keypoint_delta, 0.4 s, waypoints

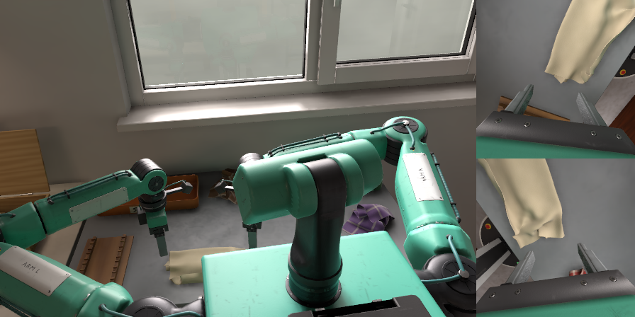R 13 742 803, 0 100 -1, 17 1 99, 80. L -241 738 794, 0 100 1, 28 1 -96, 81. Base. Camera 829, -2 52 85, 100 4 0

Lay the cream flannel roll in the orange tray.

R501501501520499494478499506 L501500501479501492517500508
